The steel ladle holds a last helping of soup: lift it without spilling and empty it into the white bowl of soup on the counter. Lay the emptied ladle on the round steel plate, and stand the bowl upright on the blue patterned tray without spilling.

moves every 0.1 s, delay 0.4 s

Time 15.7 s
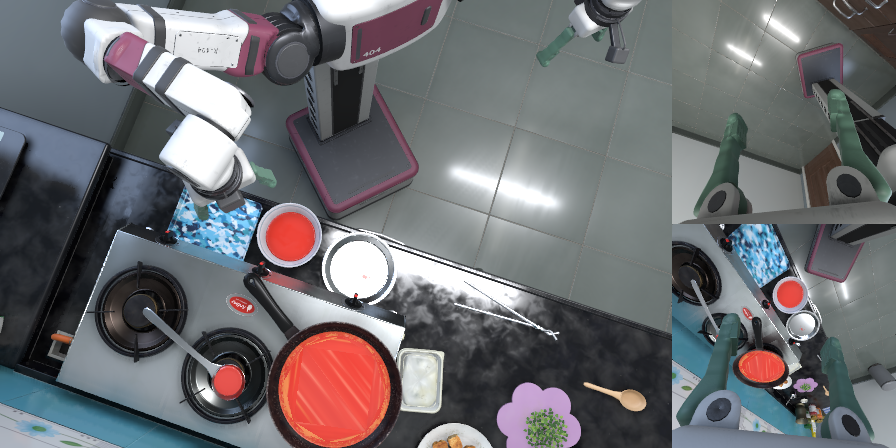C581 R459691290500600500589500545100e420651336 L607718367500600500411500455100e619649424

hold
R500498500e500498500 L500498500
R500492500e500492500 L500492500e500492500
R500484500e500483501 L500484500e500484500
R500477500e505471506 L500478500e500480501
R500473500e512462512 L500473501e499478501
R501476501e507470507 L500476501e499479501
R501479501e502478502 L501479501e500480500
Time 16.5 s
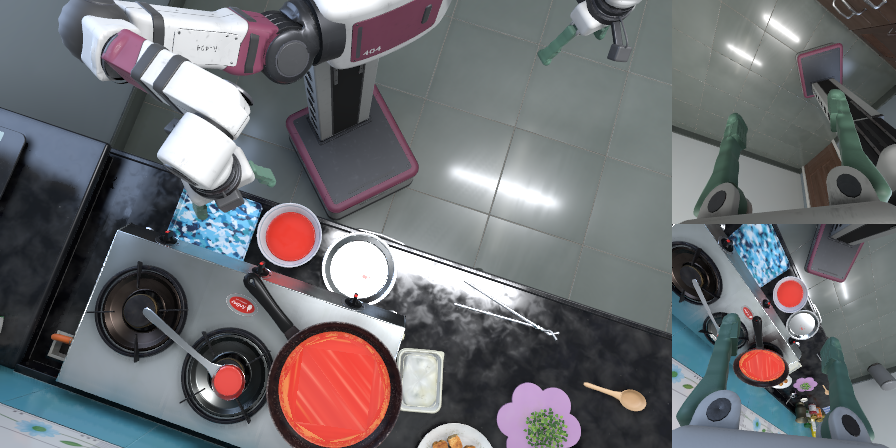C581 R459688290500600500589500545100e420650336 L607715367500600500411500455100e619647424

R500481499e499482499 L500482500e501481500
R500481499e500480500 L499481499e500480500
R500481499e499481499 L499481499e500480500
R500482500e496485496 L500482500e500480499
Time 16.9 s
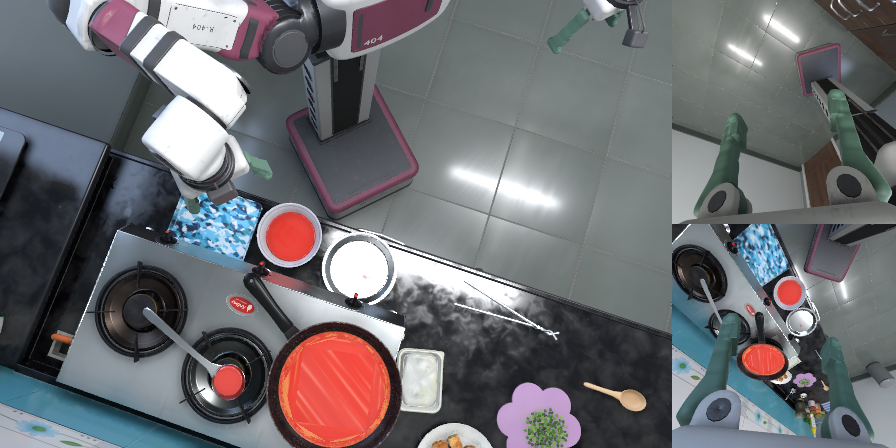C581 R459676290500600500589500545100e423634339 L607703367500600500411500455100e618636425

R500486500e488498487 L500486501e501481498
Re490503490
L500499499
hold
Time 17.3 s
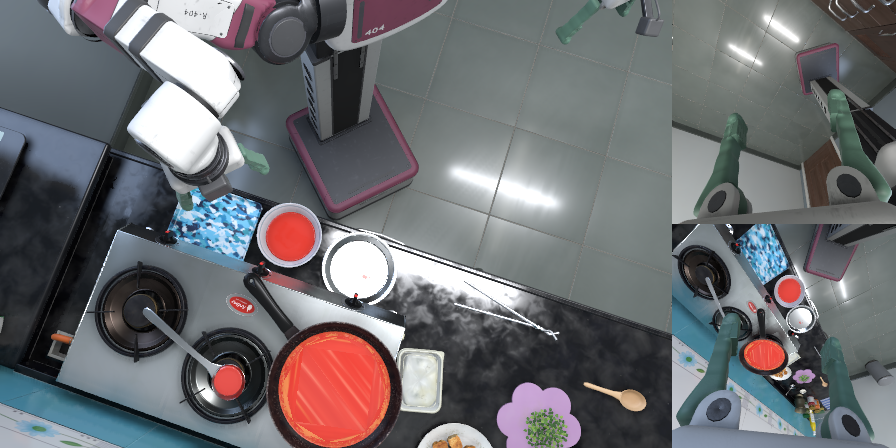C581 R459669290500600500589500545100e423627339 L607696367500600500411500455100e619629424

R500499501
hold
hold
R499500499
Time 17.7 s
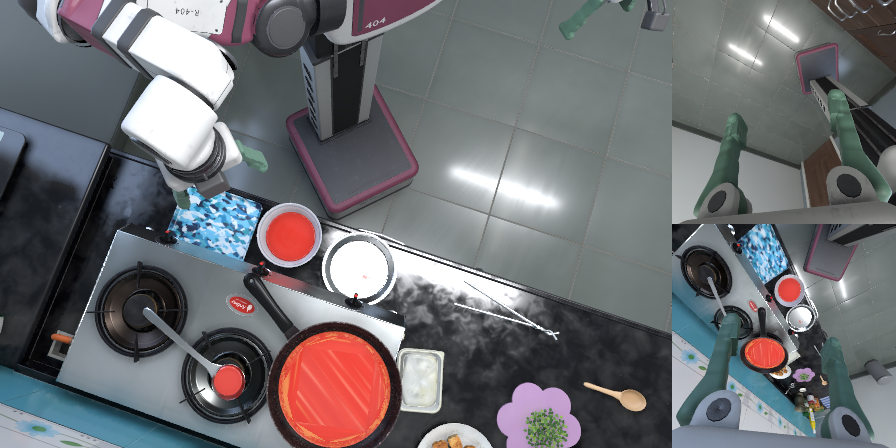C581 R459667290500600500589500545100e420627335 L607694367500600500411500455100e619624424

R499501494499500500500
R499503488497499500500
R498505481495499500500
R497507474493499499500
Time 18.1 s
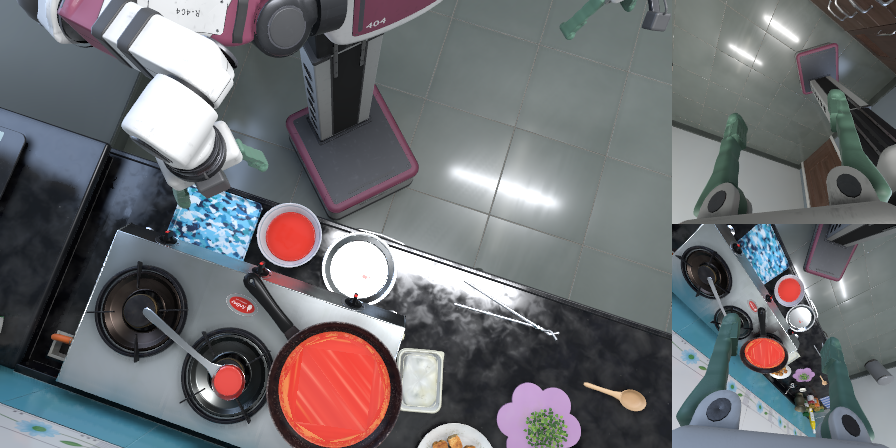C581 R459666290500600500589500545100e420627335 L607693367500600500411500455100e619624424

R496510468492498499500
R494512463491498499500e494520481
R493514459489498500500e494523480
R492516455487498500500e494525479
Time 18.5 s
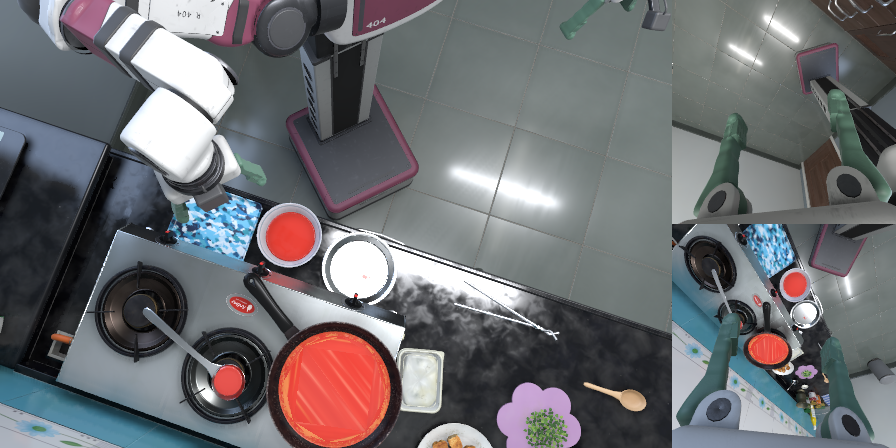C581 R459668284500600494589502546100e421627334 L607693367500600500411500455100e619624424

R491518453486498501500e495528481
R490520451485498501500
R488522450484498502500
R485525451484499503500
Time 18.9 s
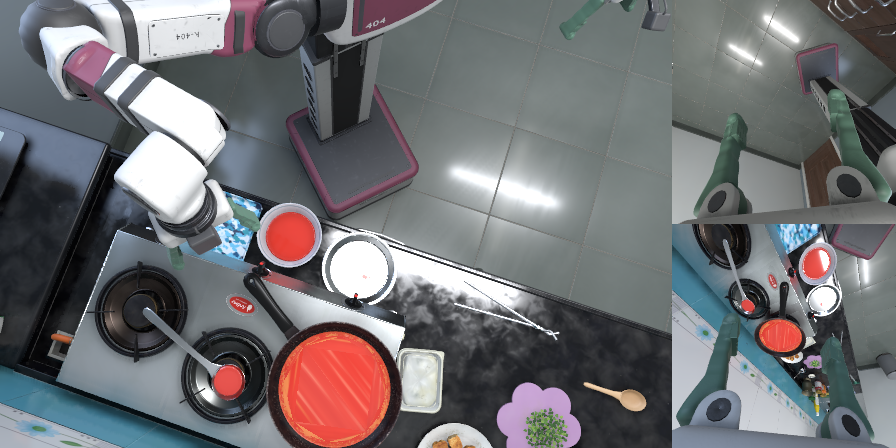C581 R456674267502598480587508548100e418636326 L607693367500600500411500455100e619624424

R483528454483499504500
R481531458483499506500
R479532463484499507500
R478533469484500509500 L500500501
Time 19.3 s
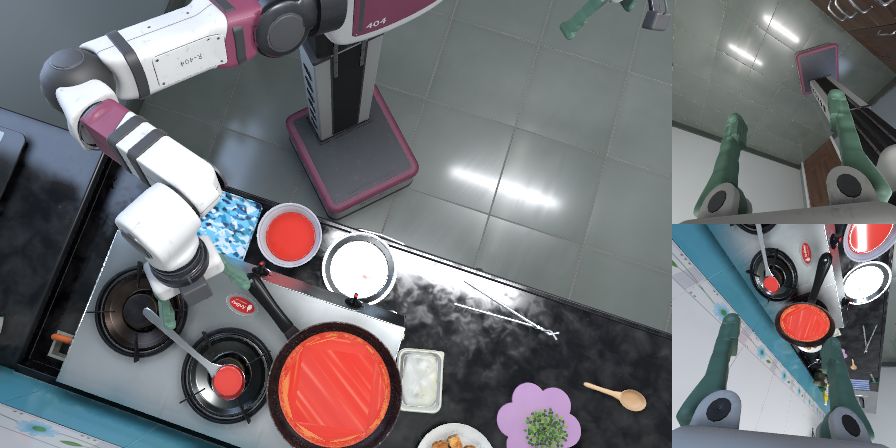C581 R451684246502592460586519548100e416650317 L607693367500600500411500455100e619625424

R476534476484500511500
R476535484486500512500
R477535491487500513500
R478535497488500515500
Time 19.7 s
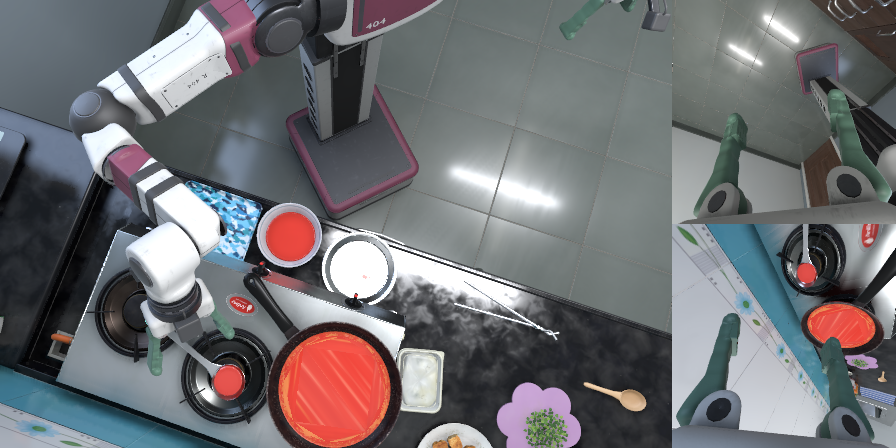C581 R441699227494578438582539541100e415675313 L607693367500600500411500455100e619625424

R480534503490500516500
R483532508492499516500
R487530512494499516500
R490528515495499516500
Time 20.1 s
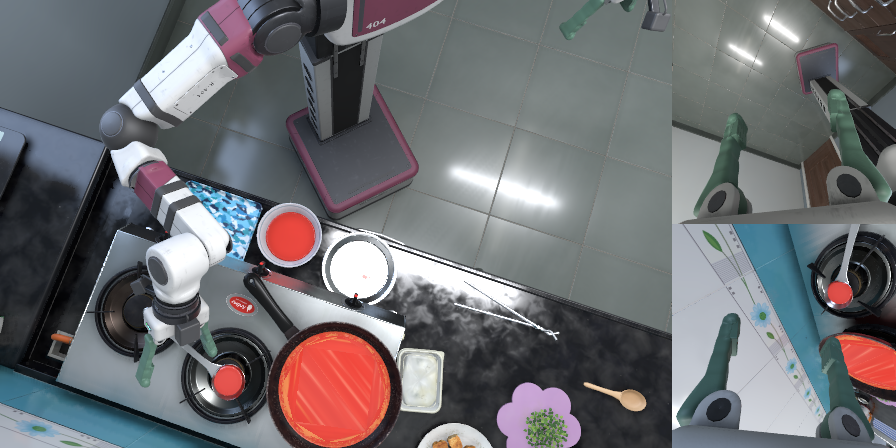C581 R432713222482564426574559533100e416690316 L607693367500600500411500455100e619625424

R492525517496498516500
R495522517498498515500
R498520517499498513500
R499517516499498512500
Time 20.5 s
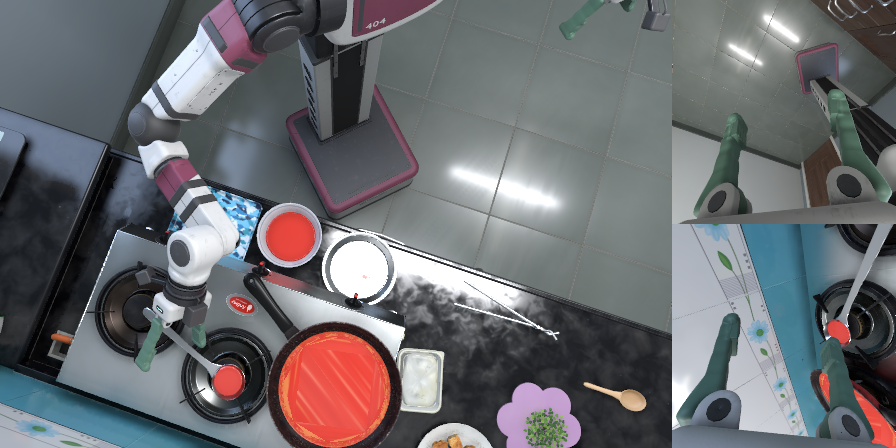C581 R425727226470550419557578527100e419708325 L607693367500600500411500455100e619625424

R500515514499498510500
R501512512500498508500
R502509509500498506500
R501505506500499504500
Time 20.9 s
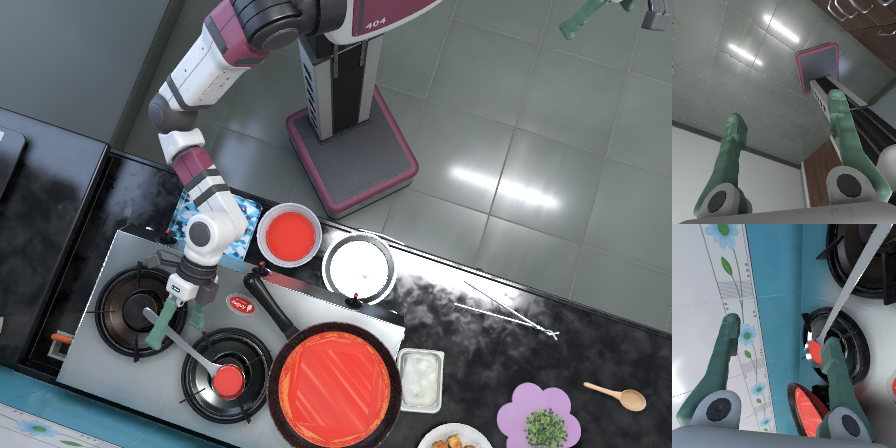C581 R424737233463540416538589526100e423719335 L607693367500600500411500455100e619624424

R500503503
R500501501500500501500
hold
hold
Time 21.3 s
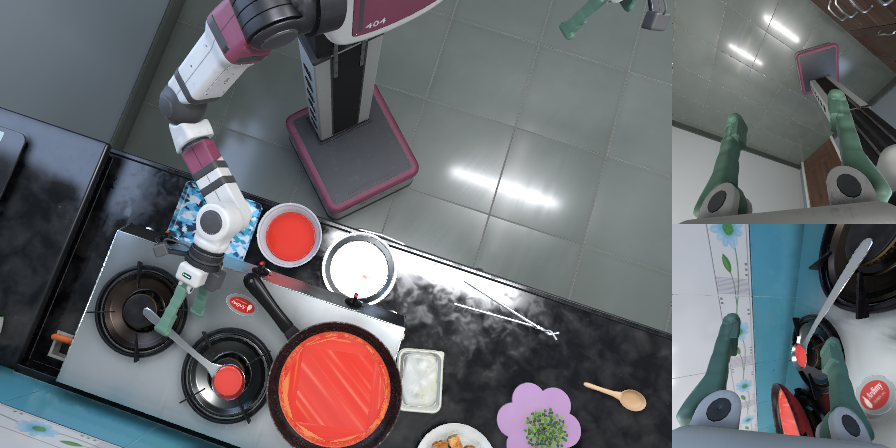C581 R424742238461535415527593526100e426724341 L607693367500600500411500455100e619624424

R500502499500500500460
R500504499500500500460
R499507498500500500460
R498511497500500500460
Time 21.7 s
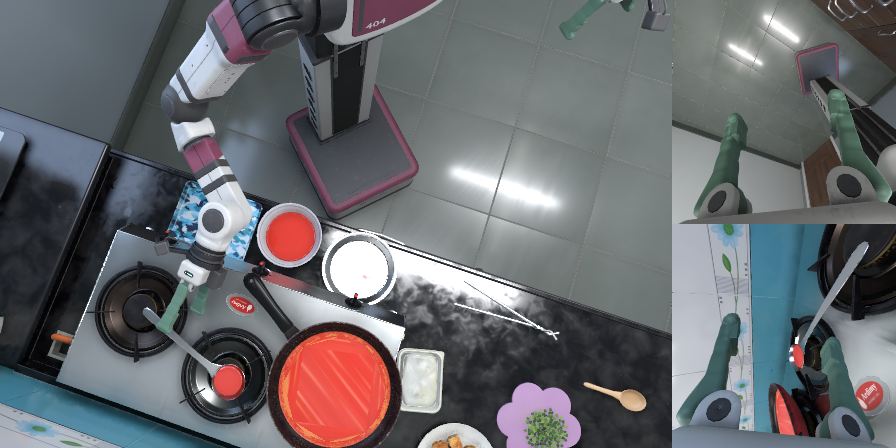C581 R424742239460535415525593526100e426725342 L607693367500600500411500455100e619625424

R498513497500500500460
R499514497500500500460
R499515497500500499460
R498514496500500499460
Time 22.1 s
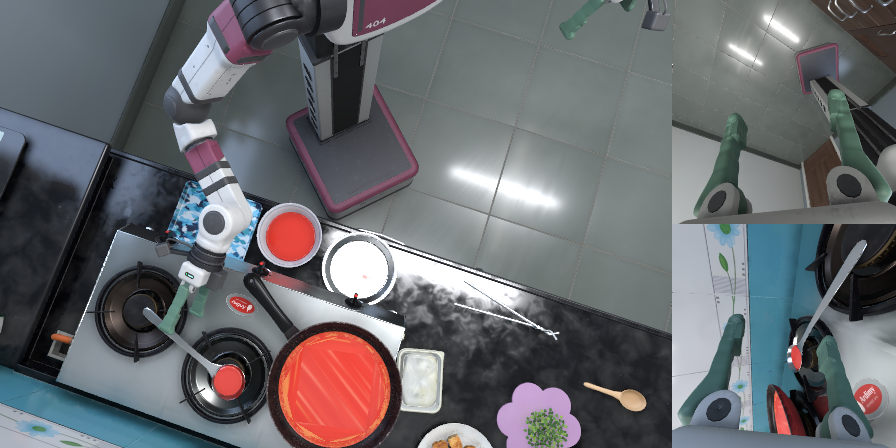C581 R424745238460535415525593526082e428726342 L607693367500600500411500455100e619625424

R498514496500500500460
R498514497501500500468
R498513497
R499512497
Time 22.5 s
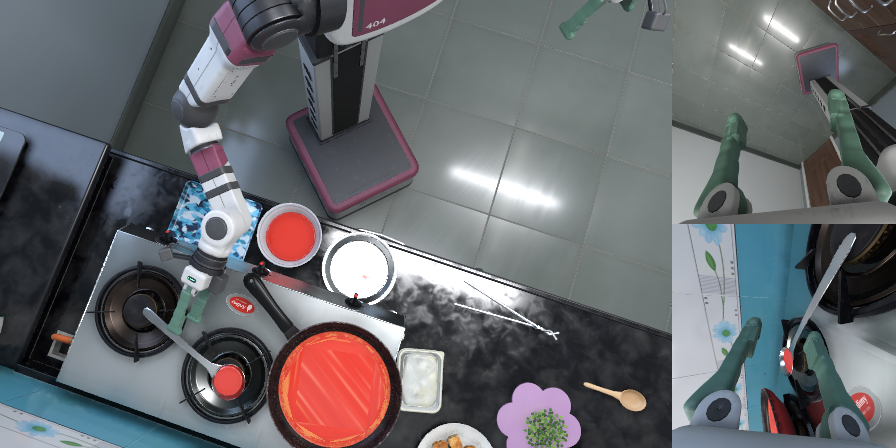C581 R423751236460535415526593526051e430728342 L607693367500600500411500455100e619625424

R499509498
R500505499
hold
hold
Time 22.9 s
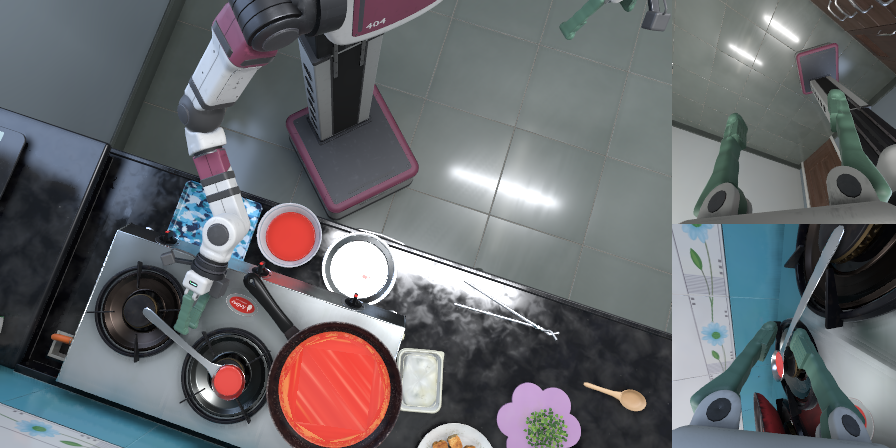C581 R422757235460535415526593527015e433729340 L607693367500600500411500455100e619625424

hold
R498503498499500501500
R497505495
R496508493499500501500
R494509491
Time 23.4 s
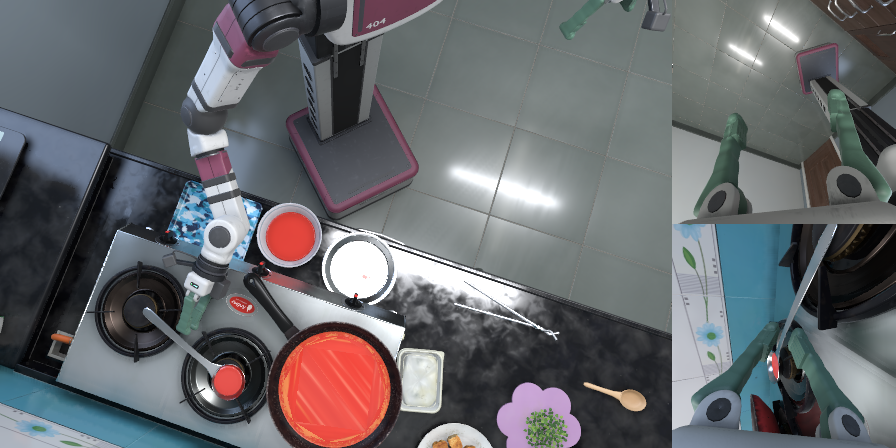C581 R422759234460535415526593527014e434730339 L607693367500600500411500455100e619625424

R494508490499500500500
R495505490499500500500
R496504491
R496503493
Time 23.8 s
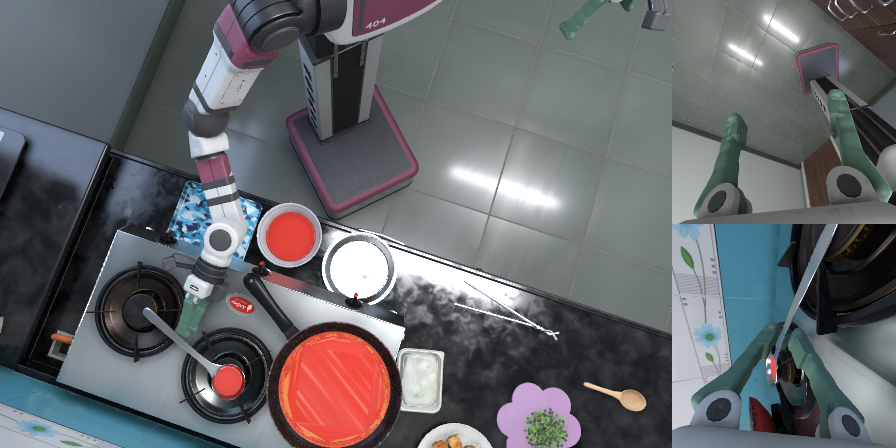C581 R421762232460533415524594525014e436730336 L607693367500600500411500455100e619625424

R496502494
R498501495
R499500497499500501500
R500499499498500503500
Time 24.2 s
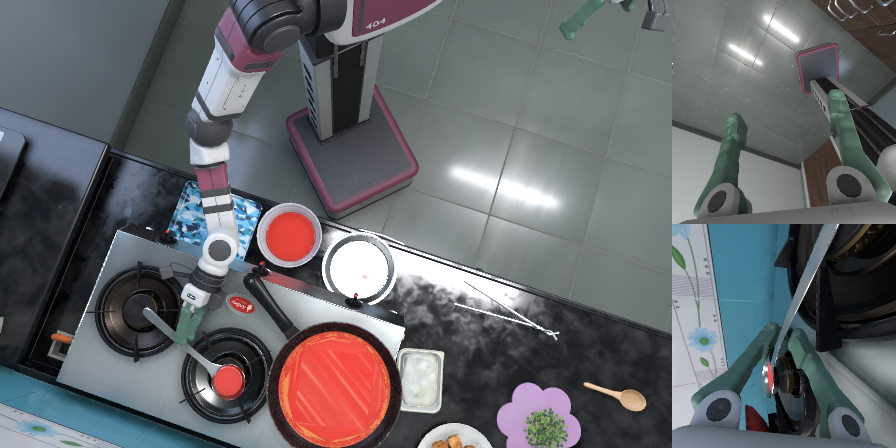C581 R419764228460533415524594524014e437730333 L607693367500600500411500455100e619625424

R500496500497500505500
R500495500496500506500
R500495500496500507500
R501495499496500507500
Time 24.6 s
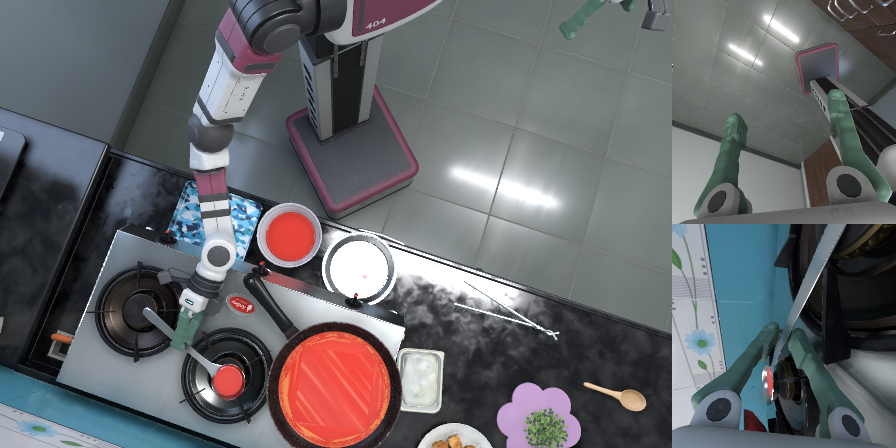C581 R418765226459532414524594524014e438729330 L607693367500600500411500455100e619625424

R501495499496500507500
R501494500495500507500
R501494500495500507500
R501495500496500507500
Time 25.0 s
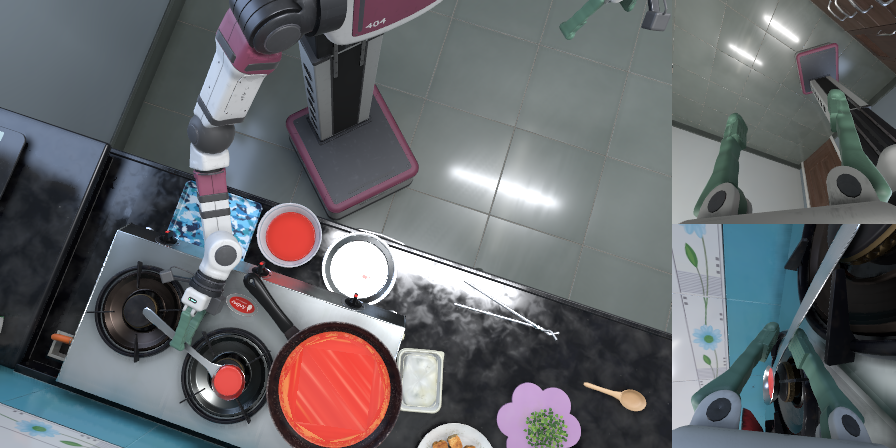C581 R418763226456522413514597518015e439729329 L607693367500600500411500455100e619625424

R501495499496500507500
R501495499496500507500
R501496500497500505500
R501498500498500503500
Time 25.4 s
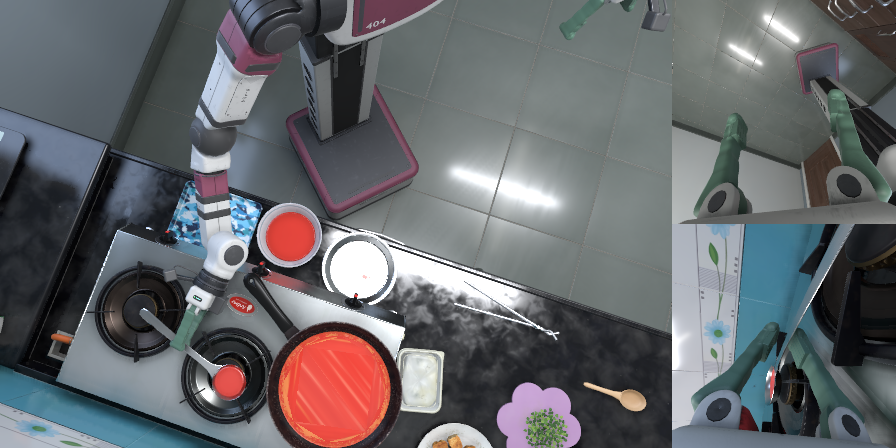C581 R418760225455512412505599511015e439729328 L607693367500600500411500455100e619625424

R500499500
hold
hold
R500500500500500500486
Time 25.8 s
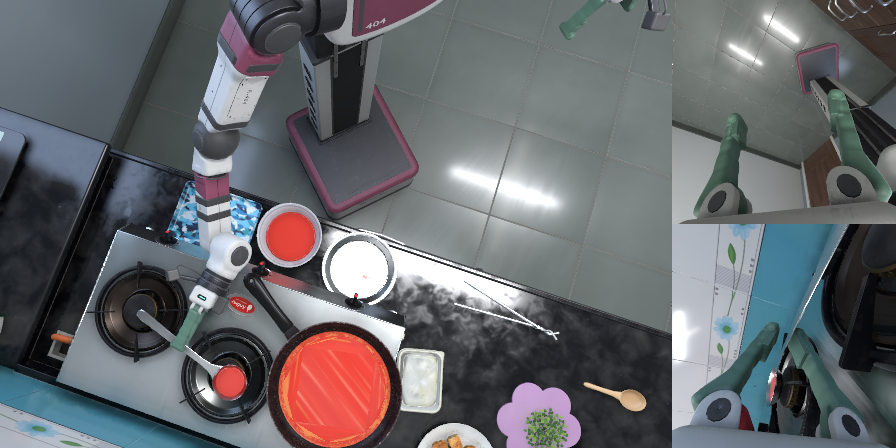C581 R419758225454502411495600506015e441729326 L607693367500600500411500455100e619625424

hold
hold
hold
hold
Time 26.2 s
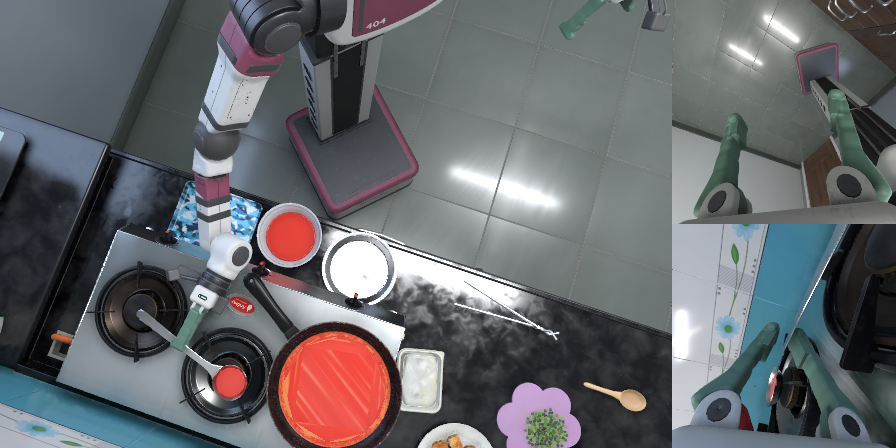C581 R419758225454502411494600505015e441729326 L607693367500600500411500455100e619625424

R500499501
hold
hold
R500500500
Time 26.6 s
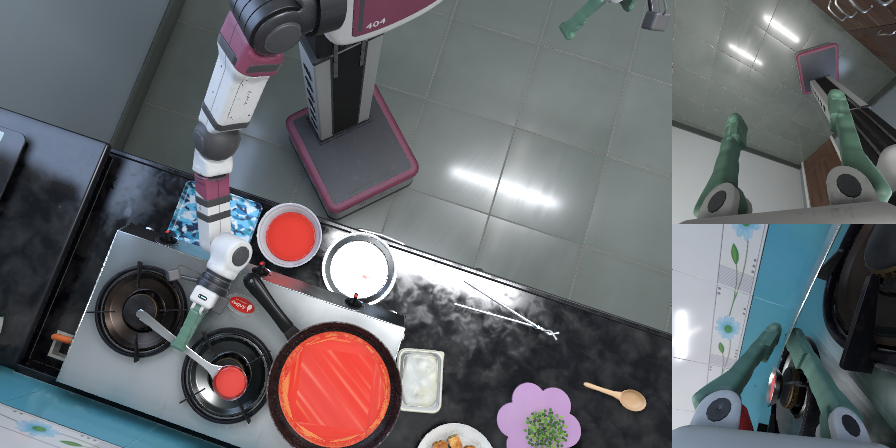C581 R419758225454502411494600505006e441729326 L607693367500600500411500455100e619625424

hold
hold
hold
hold
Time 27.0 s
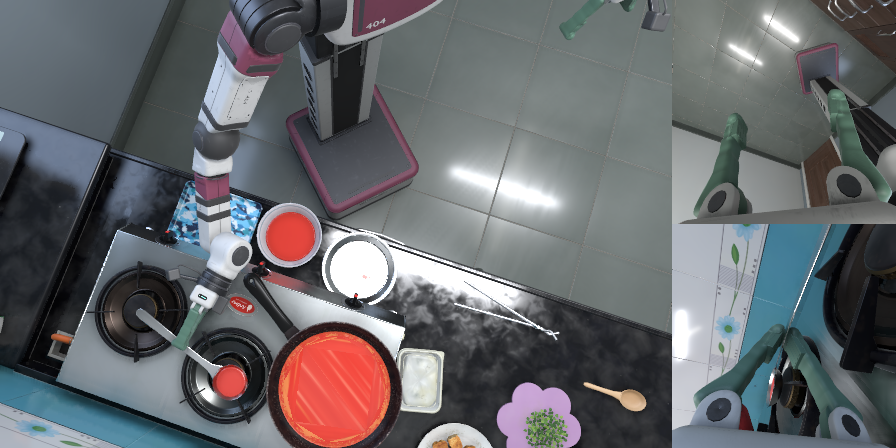C581 R419758225454502411494600505002e441729327 L607693367500600500411500455100e619625424

R500496500
R500492500
R500486501
R500481501
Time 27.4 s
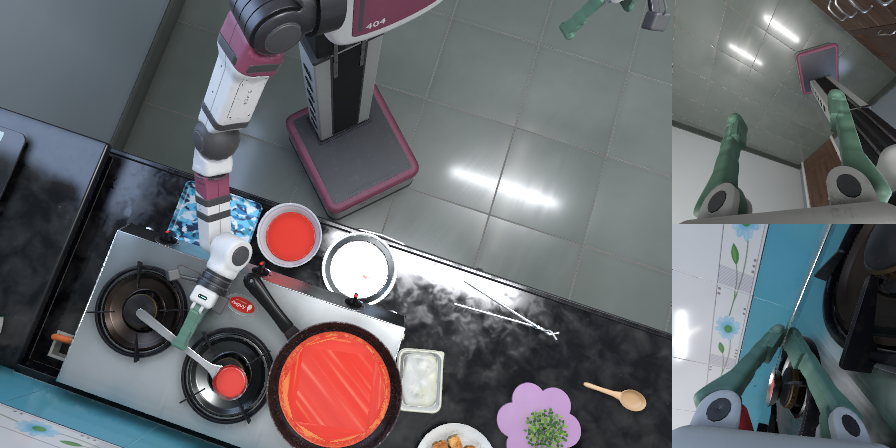C581 R419758225454502411494600505001e441729326 L607693367500600500411500455100e619625424

R500479500
R500480500
R500484500
R500490501
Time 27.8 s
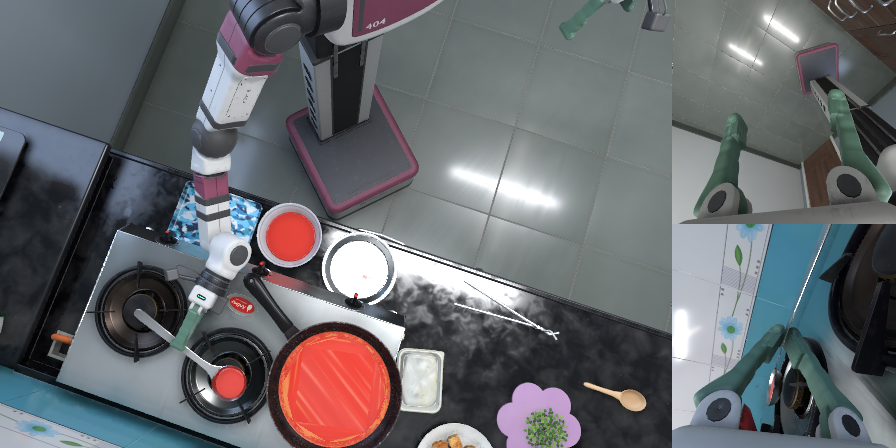C581 R419755225454502411494600506001e439729328 L607693367500600500411500455100e619625424

R500495500
R500498500
hold
R501499500
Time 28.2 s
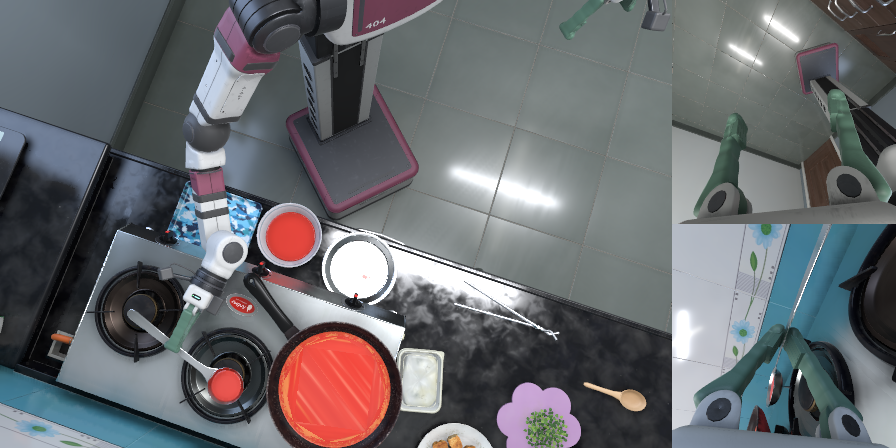C581 R419747225454502411494600505001e436728330 L607693367500600500411500455100e619624424

hold
hold
hold
R500500501
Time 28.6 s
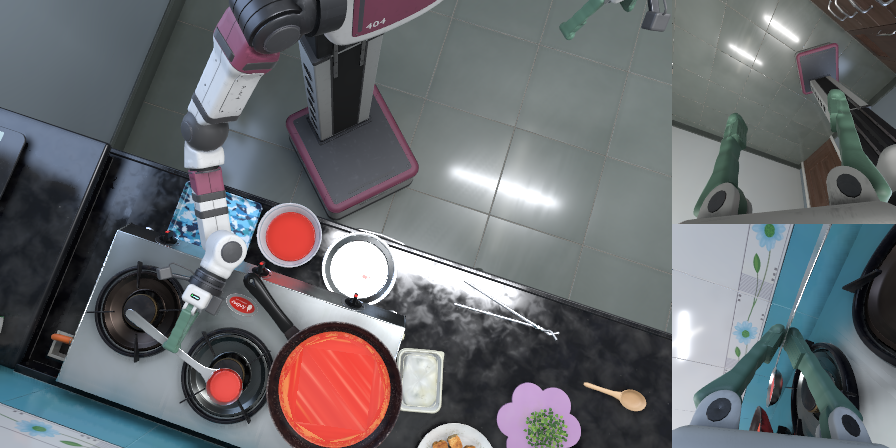C581 R419746225454502411494600505001e436728331 L607693367500600500411500455100e619624424

R499500503499499500500
R497500506499498500500
R494501511500496499500
R492502517500495499500
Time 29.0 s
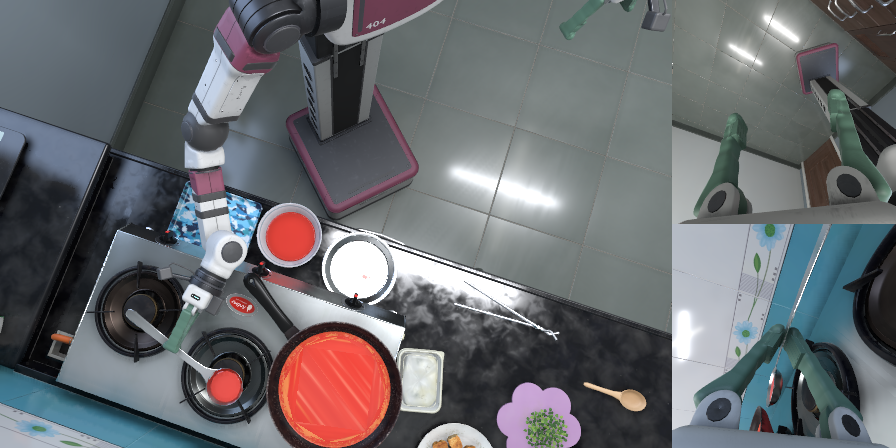C581 R419746225454502411494600505001e436728331 L607693367500600500411500455100e619625424

R489503523499493499500
R487504527499491499500
R486504530499490498500
R486504531499490498500
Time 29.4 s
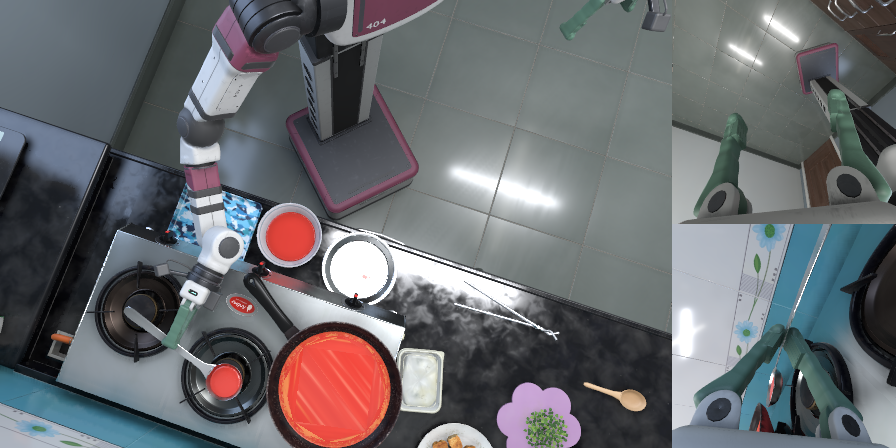C581 R418746228457502410494600505001e433727333 L607693367500600500411500455100e619625424

R487505531499490499500
R490505530499491499500
R494506530499492499500
R499506531499493499500
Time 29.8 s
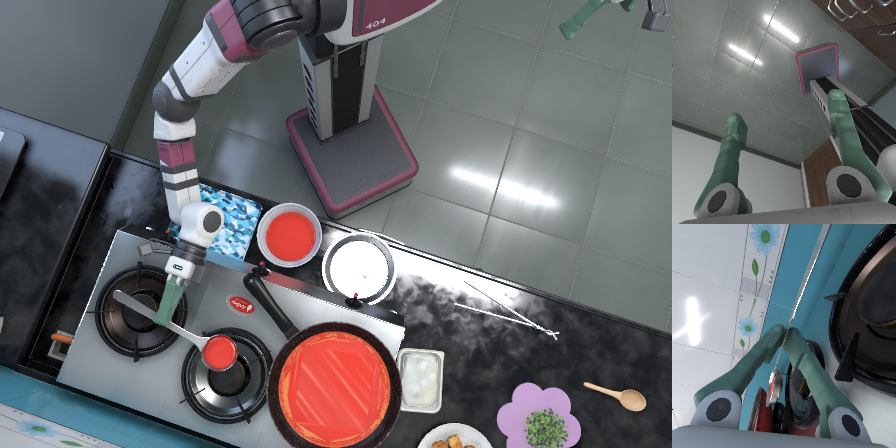C581 R412748239469501405495600503001e422721344 L607693367500600500411500455100e619624424

R505507532499495499500
R511508533499497499500
R517508534499498499500
R520508534
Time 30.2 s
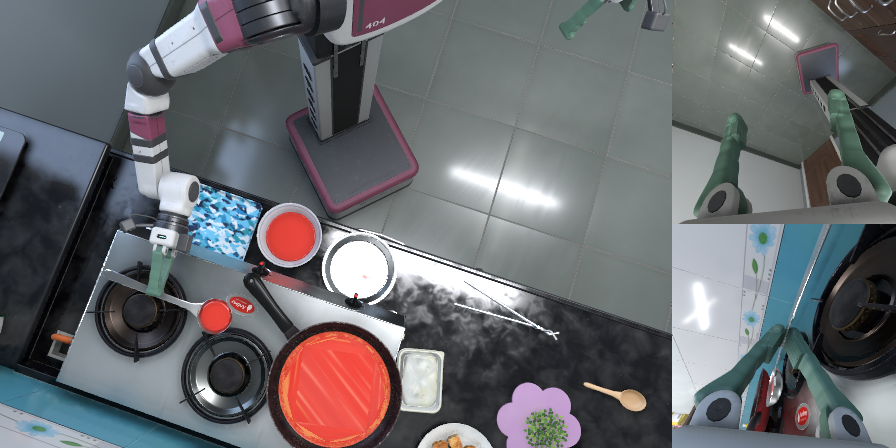C581 R408750253482501402496600501001e414713353 L607693367500600500411500455100e619625424

R521509534500499500500
R521510533
R521511532500498500500
R521511530
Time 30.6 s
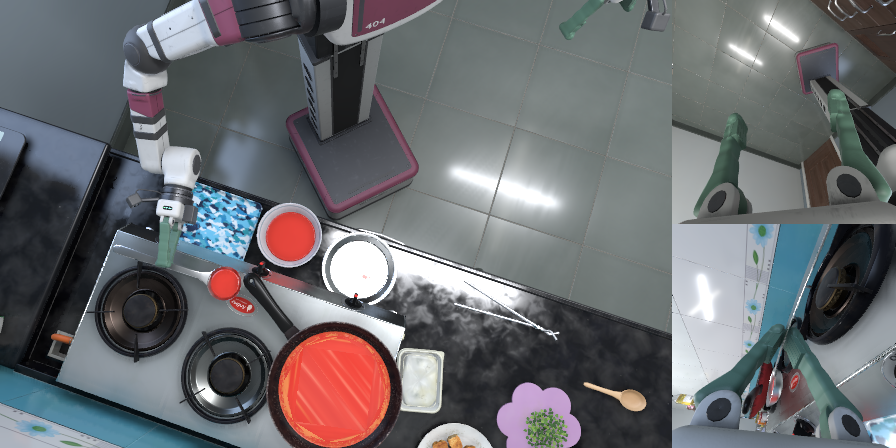C581 R413755269488500401498600500001e414713367 L607693367500600500411500455100e619624424

R521513524500497500500
R520516518500496500500
R520518511500496500500
R518520505500495500500
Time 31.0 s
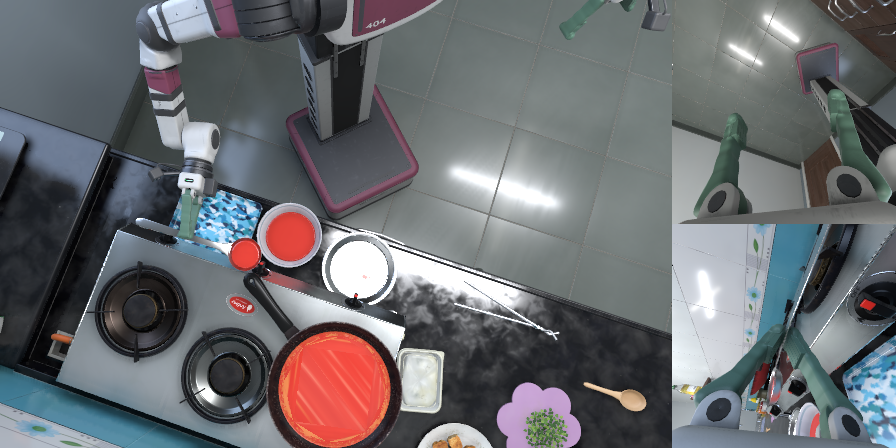C581 R422759284490500401498600501001e419715379 L607693367500600500411500455100e619624424

R515518500500495500500
R512515498500496500500
R507510498501497500500
R504506499
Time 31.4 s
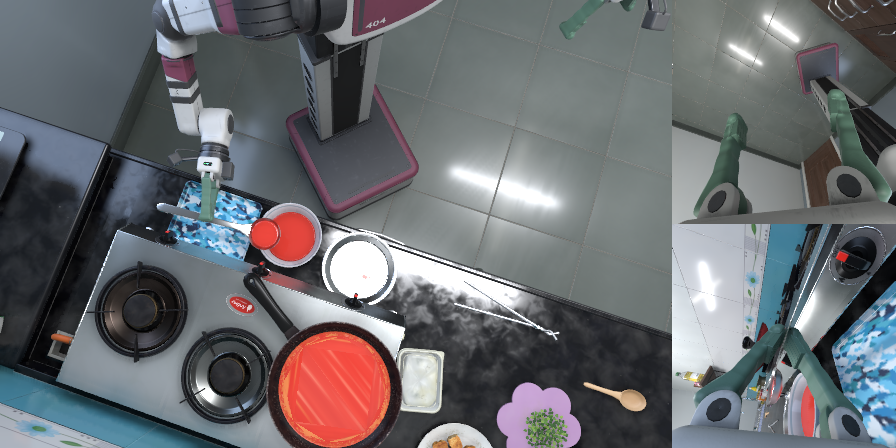C581 R430765291494500400497600500001e423718382 L607693367500600500411500455100e619624424

hold
R501500500500500499500
hold
hold
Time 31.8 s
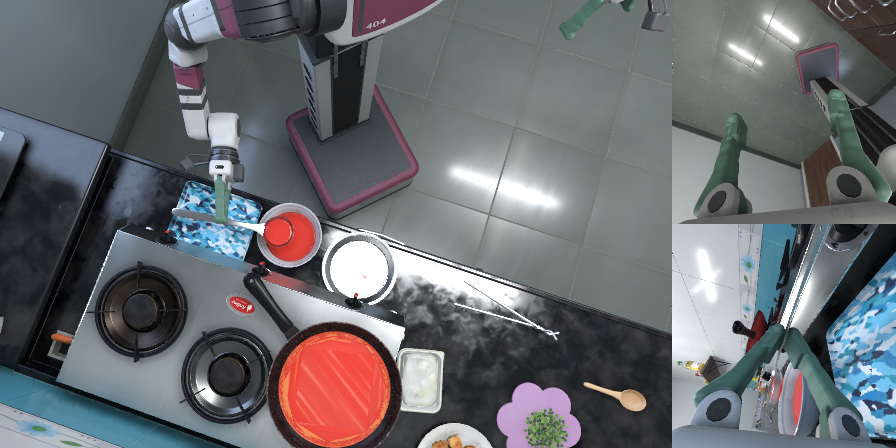C581 R435772291500500400497600500001e427723380 L607693367500600500411500455100e619625424

hold
hold
hold
hold
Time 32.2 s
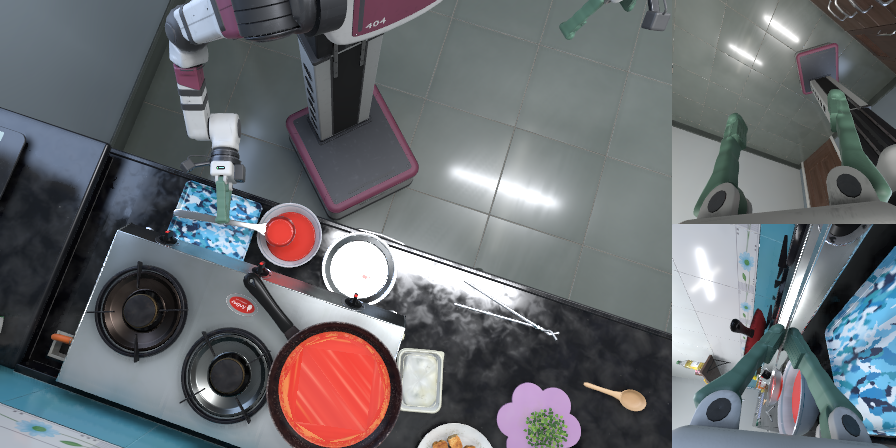C581 R436772291501500400497600500001e427723379 L607693367500600500411500455100e619625424

hold
hold
R501498500500500501500
R501496500500500504500
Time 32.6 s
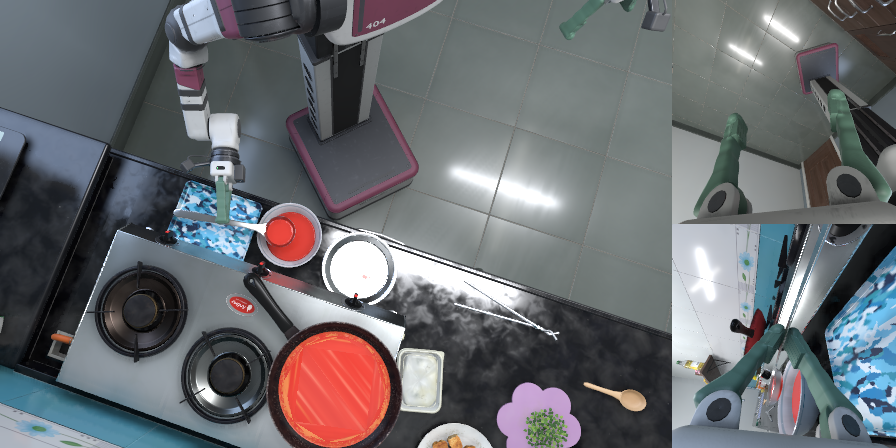C581 R436772291501500400497600500001e427723379 L607693367500600500411500455100e619625424

R501494500501499507500
R502491499501499509500
R503490499501499510500
R503489499501499511500
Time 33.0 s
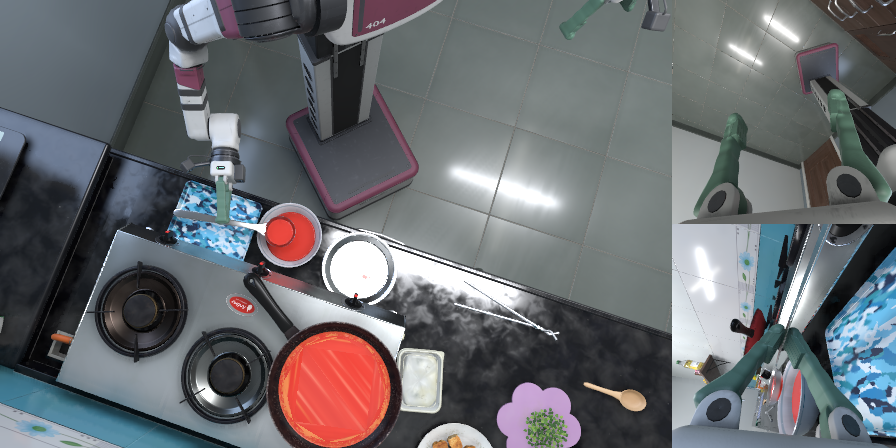C581 R436772291501501400496600501001e427723380 L607693367500600500411500455100e619624424

R504489499502499511500
R505489498502499511500
R506490498501499511500
R506490499501499511500
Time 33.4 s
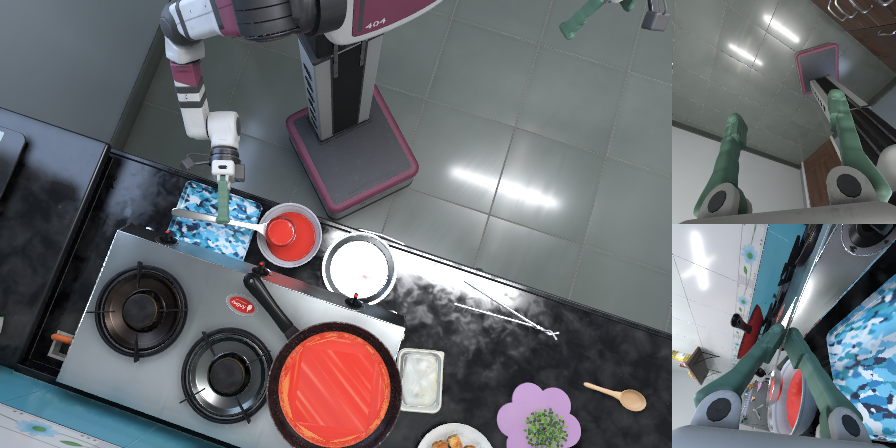C581 R437768290502503400481598502001e424720382 L607693367500600500411500455100e619625424

R506490498501500511500
R507490498501499511500
R508491498502499511500
R508491498502499511500
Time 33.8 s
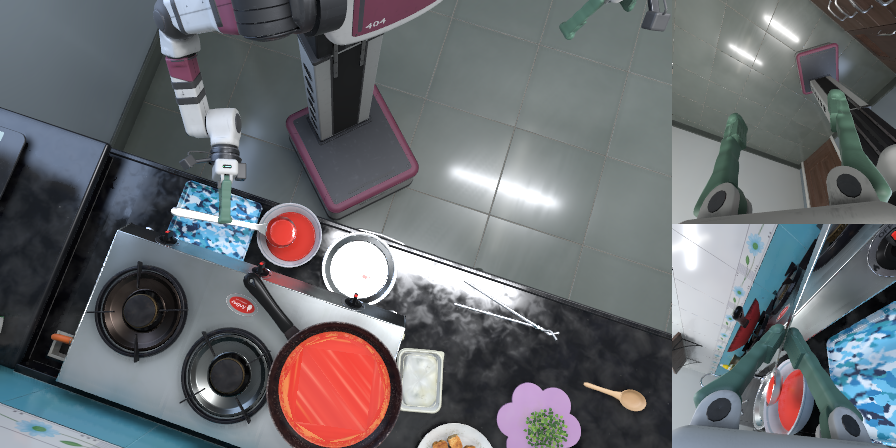C581 R439764290502506400464593504001e423717384 L607693367500600500411500455100e619625424

R508491498501499511500
R509492498501499511500
R509492498501499512500
R510492499502499512500
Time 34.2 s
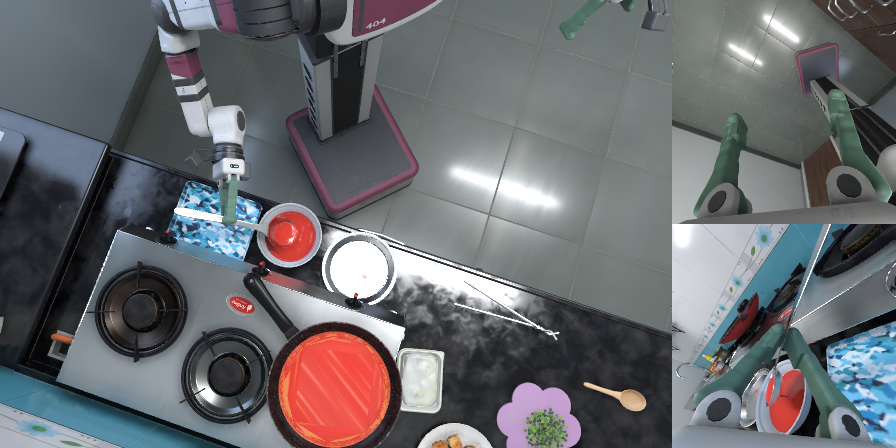C581 R442760289502508400450586506001e422716385 L607693367500600500411500455100e619624424

R512491498502499513500
R515489498501499515500
R517488497501499516500
R518488497501499517500
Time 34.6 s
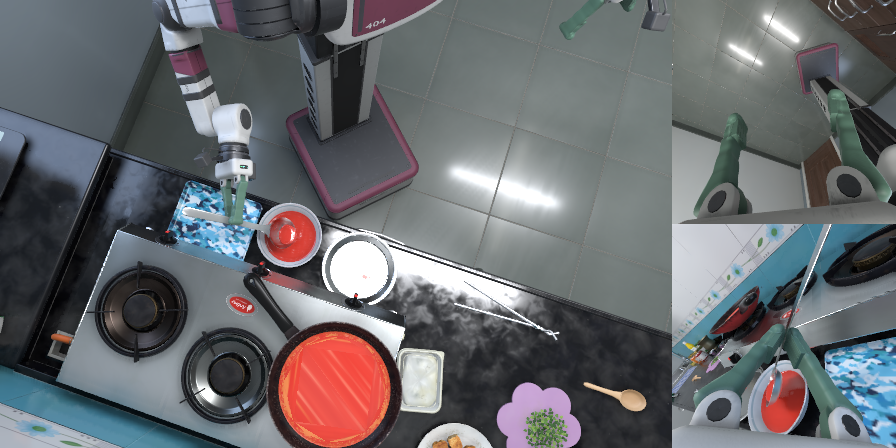C581 R446756288502511401433574507001e423716387 L607693367500600500411500455100e619624424

R520489497501499517500
R521490497502499518500
R521491497502499518500
R520492498501498518500
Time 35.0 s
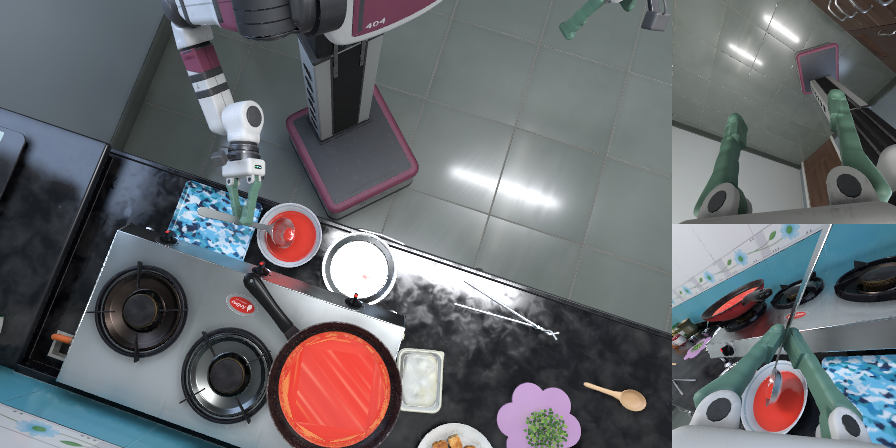C581 R452752287500514401420559508001e427718389 L607693367500600500411500455100e619624424

R519494498501498516500
R517496498501499513500
R511498498501499509500
R505499499501499505500
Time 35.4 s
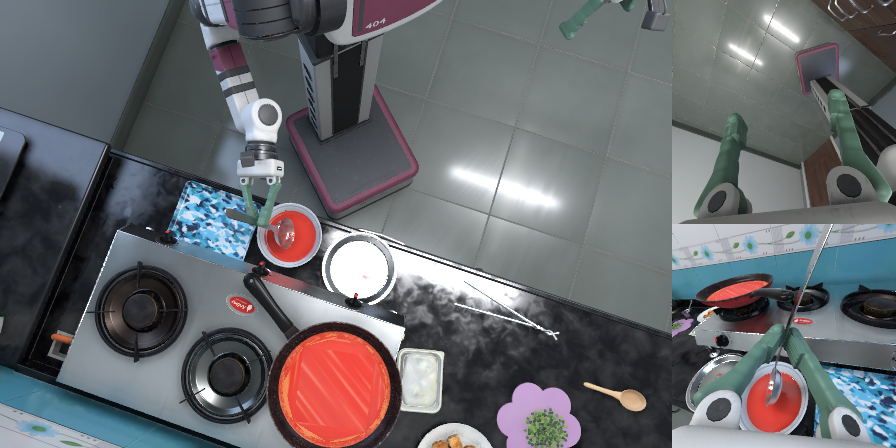C581 R462747286497516401406533508001e443726394 L607693367500600500411500455100e619624424

hold
hold
R500500500
hold
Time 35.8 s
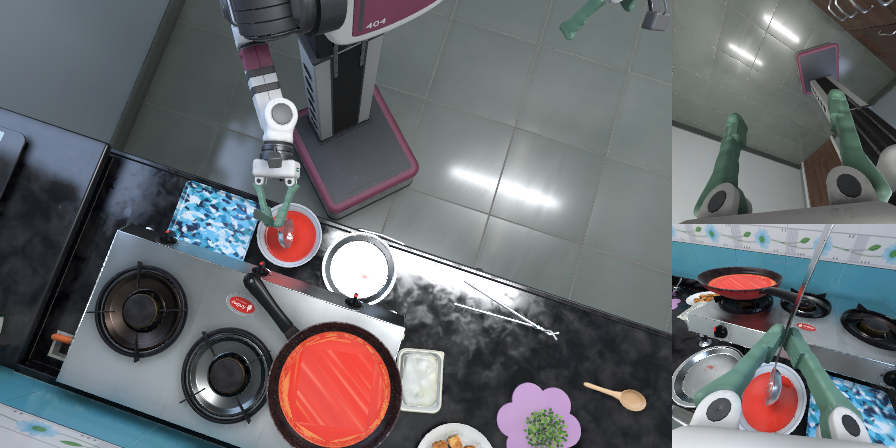C581 R468746285496517401402517507001e451729396 L607693367500600500411500455100e619624424

hold
R500500500500500501500
hold
R500499500500500499500
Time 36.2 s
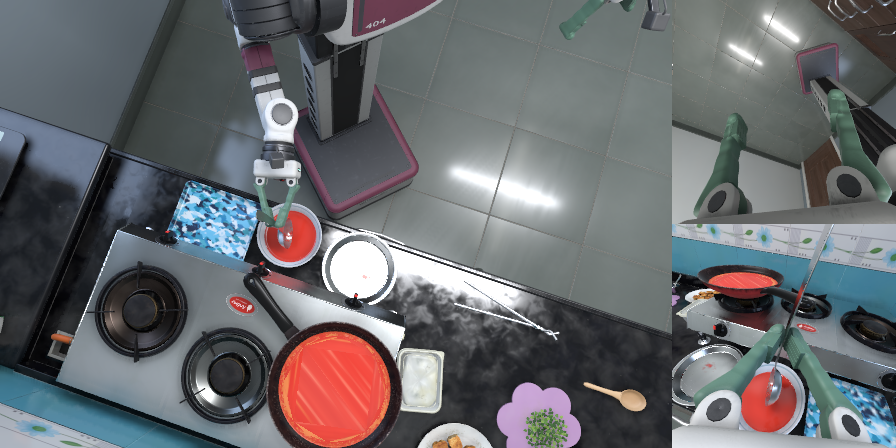C581 R468746285496517402401515507001e452729396 L607693367500600500411500455100e619624424

R500498499500501496500
R500498498499501493500
R501497496498501489500
R501497495498501485500
